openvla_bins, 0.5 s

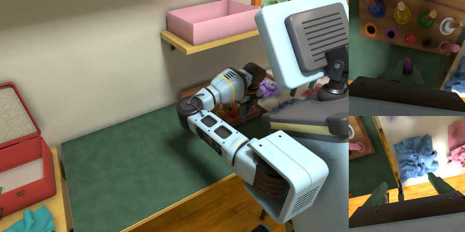R 589 -120 1033, 6 77 64, 90 -32 30, 107. L 321 -16 1027, 4 73 68, 89 -33 30, 19. Base. Camera 762, -7 -78 -63

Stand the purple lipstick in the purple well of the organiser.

128 128 128 128 128 128 249 78 124 131 128 128 128 29 128 128 128
